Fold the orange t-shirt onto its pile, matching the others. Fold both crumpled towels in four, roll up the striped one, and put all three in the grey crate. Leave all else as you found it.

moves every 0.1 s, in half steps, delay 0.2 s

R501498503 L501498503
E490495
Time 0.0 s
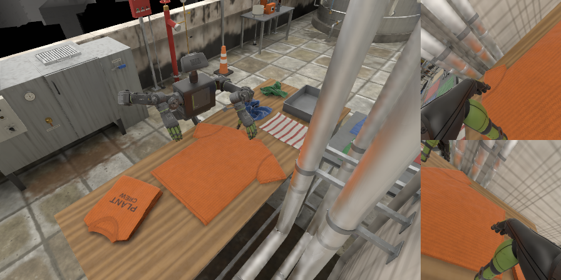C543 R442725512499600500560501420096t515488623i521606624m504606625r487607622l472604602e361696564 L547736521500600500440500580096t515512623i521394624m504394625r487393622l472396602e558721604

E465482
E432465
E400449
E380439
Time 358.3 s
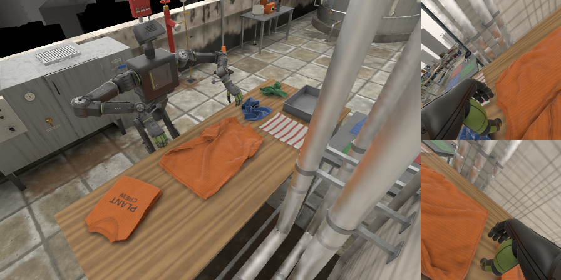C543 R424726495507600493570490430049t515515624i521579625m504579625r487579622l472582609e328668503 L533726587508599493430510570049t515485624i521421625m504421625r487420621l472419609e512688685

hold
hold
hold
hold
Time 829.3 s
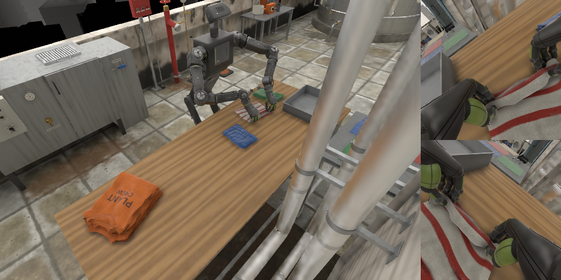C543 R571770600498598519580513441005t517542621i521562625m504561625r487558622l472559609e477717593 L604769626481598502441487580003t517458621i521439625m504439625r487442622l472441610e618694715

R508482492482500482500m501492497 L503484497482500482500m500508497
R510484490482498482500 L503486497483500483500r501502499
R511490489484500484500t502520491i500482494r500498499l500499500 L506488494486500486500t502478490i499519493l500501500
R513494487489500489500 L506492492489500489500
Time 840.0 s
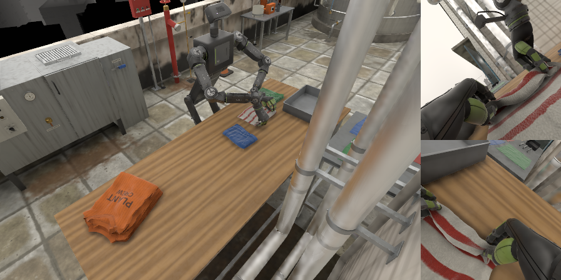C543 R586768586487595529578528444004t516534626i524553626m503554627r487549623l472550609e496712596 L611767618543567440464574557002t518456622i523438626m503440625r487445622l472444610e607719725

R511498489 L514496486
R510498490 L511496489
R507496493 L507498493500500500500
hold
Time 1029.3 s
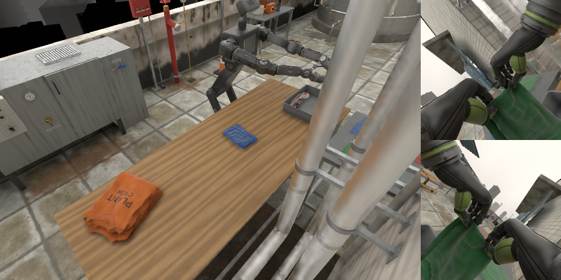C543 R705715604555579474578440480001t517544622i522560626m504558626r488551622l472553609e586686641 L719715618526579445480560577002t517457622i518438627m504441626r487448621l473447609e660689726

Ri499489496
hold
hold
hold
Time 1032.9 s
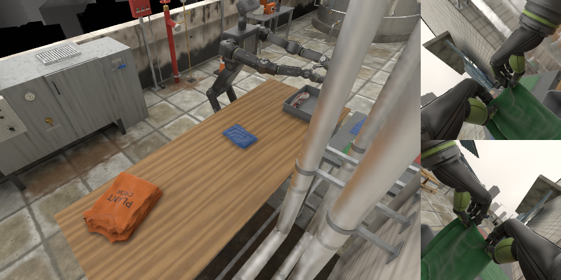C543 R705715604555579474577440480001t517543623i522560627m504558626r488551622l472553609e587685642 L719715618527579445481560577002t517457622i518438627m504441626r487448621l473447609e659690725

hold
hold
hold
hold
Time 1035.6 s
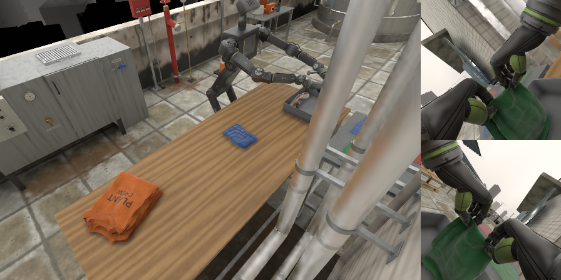C543 R698731611552582476579443478001t517543623i522560627m504558626r488551622l472553609e578701638 L713732625525582448479557579002t517457622i518438627m504441626r487448621l473447609e663698737

R479524521508500509500i499489496 L476520521508500509500
R478524520508500509500 L475524520509500508500
R479524519507500507500 L478524520509500508500
R479526519507500507500 L476524518508500509500
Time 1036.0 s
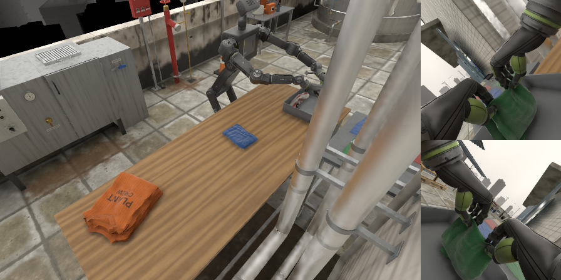C543 R694737615547586482583450475001t517543623i521560626m504558626r488551622l472553609e575704637 L709738630519586453475550583003t517457622i518439627m504441626r487448621l473447609e665698741

R479526519509500508500 L478524520508500509500
R479524519509500508500 L478524520508500509500
R479524519508500509500 L476524518509500508500
R479526519508500509500 L478524520509500508500
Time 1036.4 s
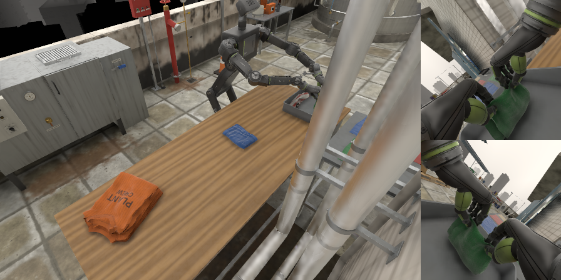C543 R690743619542589486585455472001t517543623i521560626m504558626r488551622l472553609e573706637 L705743633514590458472544585003t517458622i518439626m504441626r487448621l473447609e665700744

R479526519508500509500 L478524520508500509500
R480524520509500508500 L478524520508500509500
R479524519509500508500 L479522519509500508500
R479524519508500509500 L479522519509500508500e503498503
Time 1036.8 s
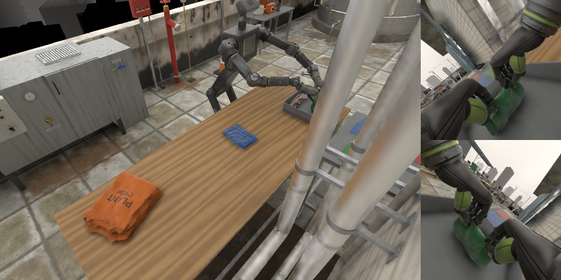C543 R686749623536593492588463470001t517543623i521560626m504557625r488551622l472553609e571709636 L701749637508593464470537588003t517458622i518439626m504441626r487448621l473447609e665701747

R479524519508500509500 L479524519508500509500
R479524519509500508500 L479524519508500509500
R479526519509500508500 L478524520509500508500
R479526519508500509500 L478524520509500508500
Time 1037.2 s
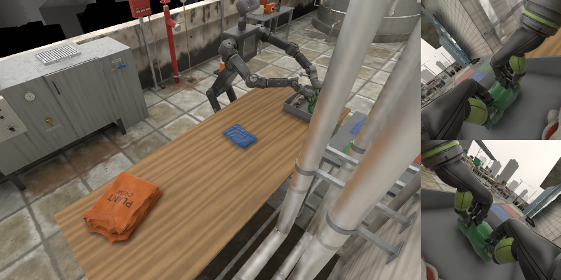C543 R682756628530596499590472467001t517543623i521559626m504557625r488551622l472553609e569712636 L696756642501596471467528590003t517458623i518439626m504441626r487449621l473447609e666702749

R479524519508500509500e497500500 L479526519508500509500
R479524519509500508500 L479526519508500509500
R481524517509500508500 L481522517509500508500
R484520515507500507500 L484518515508500506500
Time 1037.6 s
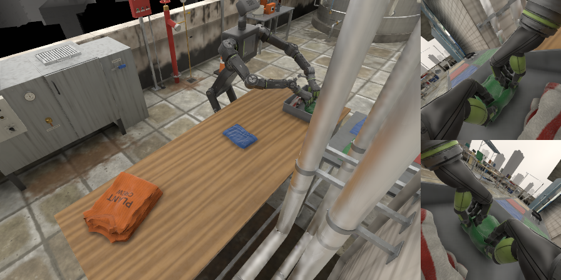C543 R677762632523597505592480466001t517542623i521559626m504557625r488551622l472553609e567713636 L692762646495597477466520592003t517458623i518439626m504441626r487449621l473447609e665704751

R487512512504500504500 L487512512504500504500
R491506505 L491506508503500503500
R496500501501500501500
R497498500
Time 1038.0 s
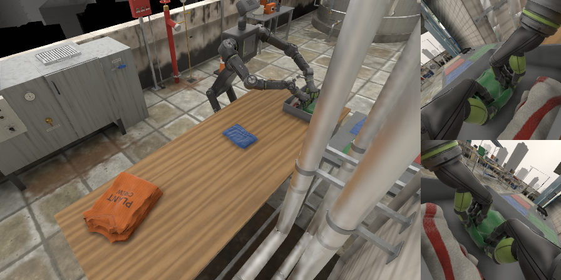C543 R675765634520598509592484465001t517542623i521559626m504557625r488551622l472553609e566714637 L689766649491598481465515592003t517458623i518439626m504442626r487449621l473447609e665705752

hold
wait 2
L496496501
hold
hold
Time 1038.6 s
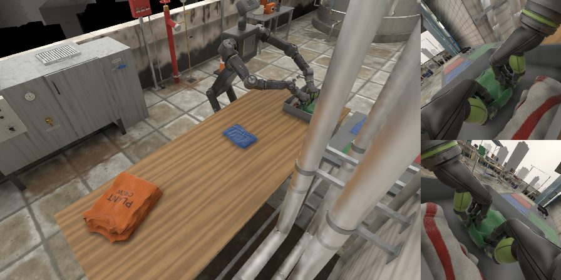C543 R675765634519598509593485465001t517542623i521559626m504557625r488551622l472553609e567714637 L689766649491598481465515592003t517458623i518439626m504442626r487449621l473447609e665705751

R496498501t500511496 L496496501t502475488
R494498502t499506498i499493498m500498499r499503500l500503500 L494496502t501483492i502516494m500507497r500497501l499497500
R496498501505500506500t499496500i500499499m500502500r499508500l499506500 L497498503505500506500t499498499i502506498m500500499r500492501l499492500
R499498499513500512500t498490501i500503499m500505500r500510500l500509500 L499498501513500512500t498509501i502499499m500496499r500489500l500493500
R500496500516500515500t499489501i500504499m500505500r500508500l500507500 L497494500516500515500t497510501i501498499l500494500
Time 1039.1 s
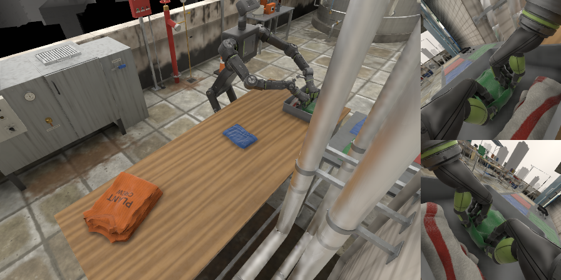C543 R675765635519598509593485465001t517542623i521559626m504557625r488552622l472554609e566714636 L689765649491598481465515592003t517459623i519439626m504441626r487448621l472446609e665705752

R497494503516500515500t499491500i500505500m500506500r500506500l500507500 L494494500516500515500t497511501i501497499m500496500r500494500l500493500
R494492505516500515500t500495500m501506500r500504500l500505500 L494494502516500515500t497508501i500496500r500496500l500494500
R491492508516500515500t500497500i500503500m501506500r500504500l500505500 L491494505516500515500t499505500m500497500r500496500l500495500
R490490509515500516500 L490490509516500515500t500501500r500498500
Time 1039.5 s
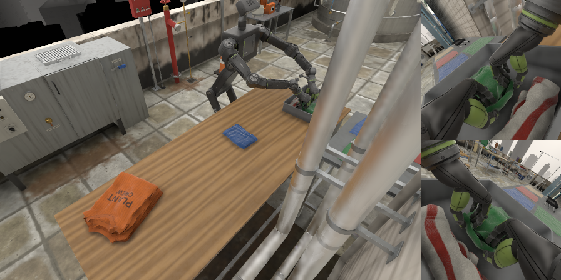C543 R674765635509598519593498464017t515531624i521563625m504563625r487562621l472563609e571711638 L689765649481598491464501593017t516469624i521437625m504437625r487437621l472437609e665703746

R487490512515500516500t500498500i500503500r500503500l500503500 L487488512515500516500t501500500i500498500m500497500r500498500l500497500
R487488512515500514500m499500500 L487488512515500516500
R487486512515500514500 L488486511515500514500
R488482511509500510500m500499500 L488482508509500508500r500499500
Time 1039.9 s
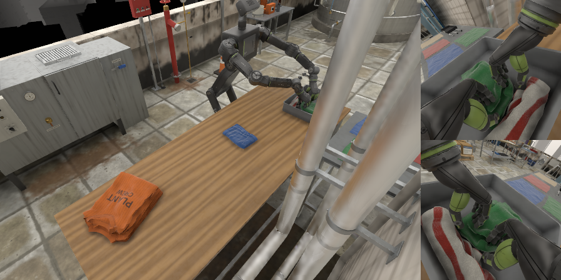C543 R672764637497595531593514465025t515528624i521566625m505568625r487567621l472569609e575707639 L686764651469595503465486593025t515473624i521434625m504434625r487434622l472432609e664701741

R490480509504500504500 L488480508505500503500
R490478506 L491476511
R490474506501500501500 L491474508501500501500
R493472504 L494474505501500501500
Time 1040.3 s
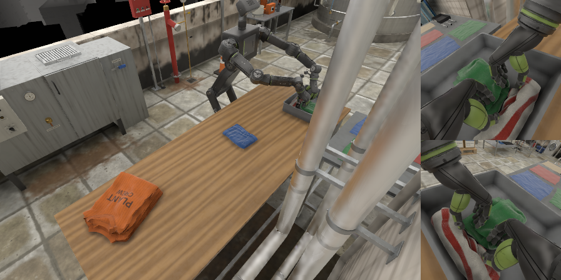C543 R670760640490592538591523467026t515527624i521567625m504568625r487568622l472570609e576705639 L684760654462592510466476591026t515473624i521433625m504432625r487432622l472430609e664698740

R494472502501500501500 L494472502
R496474501500502500500 L496474504500498497500e508484503
R496474501496504498500 L497474503499498496500e508484509
R496474501495504497500 L498474504498496494500e509488510
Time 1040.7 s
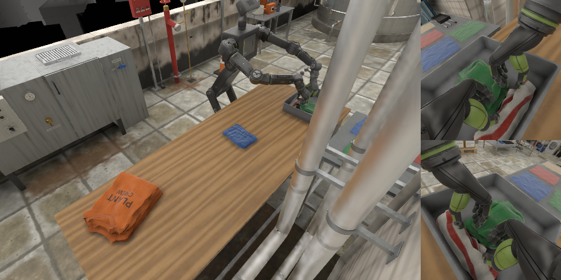C543 R669755640489592539591525467026t515527624i521567625m504567625r487568622l472570609e575704637 L683755654462592511466475591026t515473624i521433625m504432625r487432622l472430609e666695742

R496474501493504495500t500501500 L498476504498496494500m500501500
R493476498493504495500t500500501e492490485 L501474504496496493500
R493476498495504497500t500499500 L500474503495496494500
R493476495495504497500t500499500 L501476504498496494500
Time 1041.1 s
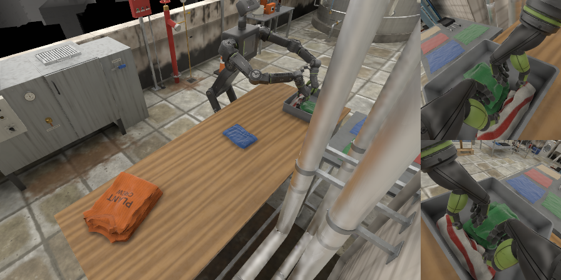C543 R669750640493594535590521463025t515527624i521567625m504567625r487568622l472570609e573703634 L684750655465594508463479590026t515473624i521433625m504433625r487432622l472430609e668693746

R493476495495504497500t500500499i500499500m500499500r500499500 L501476504498496494500i500501500r500501500l500501500
R493474495495504497500t500501500 L502476506498496494500
R493474493493504498500 L505474506498496494500
R493476493493504498500 L507474505496496493500
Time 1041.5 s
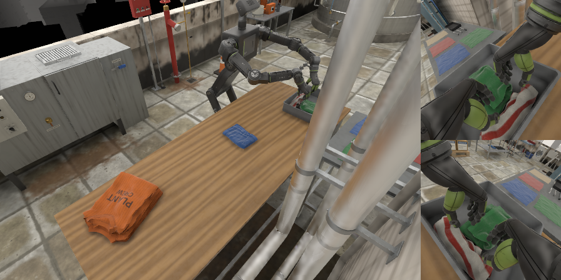C543 R668745639496595531590517459025t515527624i521567625m504567625r487567621l472570609e571701631 L685745656470595504459483589025t515473624i521433625m504433625r487432622l472431609e670690749

R495476491495504497500 L507476505496496493500
R494476490495504497500 L507476505498496494500
R494476490495504497500 L508476503498496494500
R495484494496502498500 L504484502
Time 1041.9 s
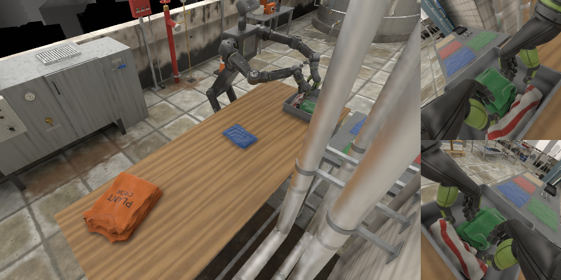C543 R667740637499597526588513455024t515527624i521566625m504567625r487567621l472570609e569700629 L687740656474597501455487589025t515473624i521434625m504433625r487433622l472431609e671688752

hold
hold
R499498501
hold
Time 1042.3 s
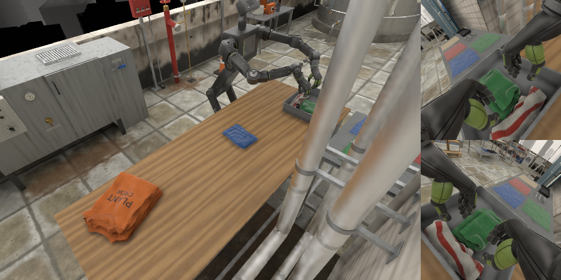C543 R667738635500597524588511454024t515527624i521566625m504567625r487567621l472570609e569699628 L688738657476597500454489588025t515473624i521434625m504433625r487433622l472431609e671688753

B500498500
B500493500
B500486499
B499478498
L493496495 B499471498
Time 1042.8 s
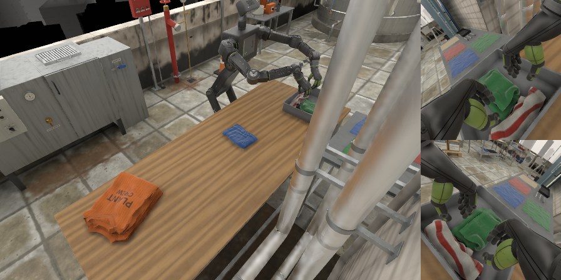C543 R665738634500597523588511454024t515527624i521566625m504567625r487567621l472570609e567699626 L686738655476597500454489588025t515473624i521434625m504433625r487433622l472431609e669688750

B499464498
B498458497
B498452497
B498447497
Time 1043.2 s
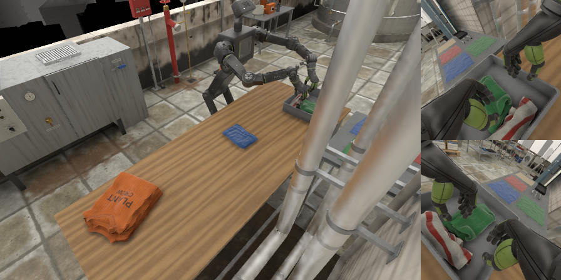C543 R654738621500597524588511453024t515527624i521566625m504567625r487567621l472570609e555699615 L675738642476597500455489588025t515473624i521434625m504433625r487433622l472431609e659687738

B498443496
B497440496
B498437496
B498434496
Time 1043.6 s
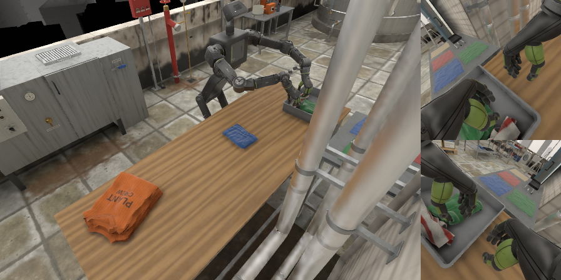C543 R635738602501597524587511452024t515527624i521566625m504567625r487567621l472570609e537699597 L657738623476597500456489589025t515473624i521434625m504433625r487433622l472431609e642688719

B497433495
B497432495
B498433496
B498434496
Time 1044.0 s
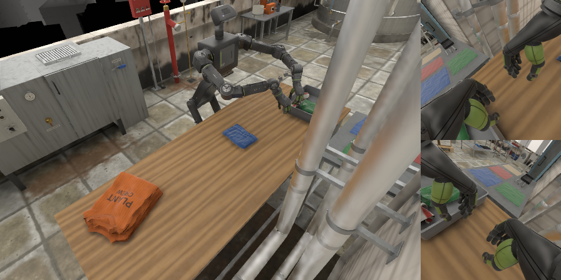C543 R616738583501597524586511451024t515527624i521566625m504567625r487567621l472570609e521699582 L638738603476597501457489589025t515473624i521434625m504433625r487433622l472431609e627688703

B497437496
B497439496
B498443496
B498448496
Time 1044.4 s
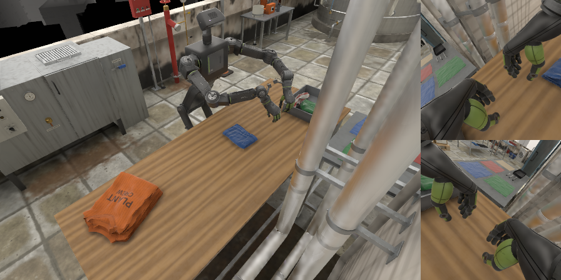C543 R594738561501597524586511450024t515527624i521566625m504567625r487567621l472570609e499699561 L616738581476597501458489590025t515473624i521434625m504433625r487433622l472431609e606688681

B498453497
B499458498
B499465498
B499472498
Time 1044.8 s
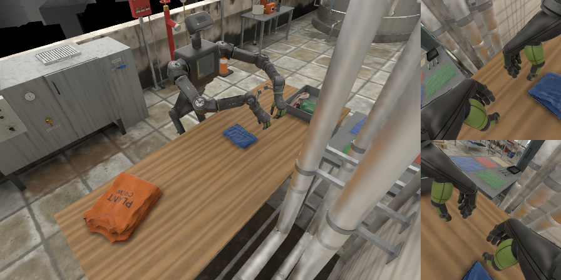C543 R576738544502597524585511449024t515527624i521566625m504567625r487567621l472570609e480699545 L599738564476597502459489590025t515473624i521434625m504433625r487433622l472431609e589688663

B499478498
B499485499
hold
hold
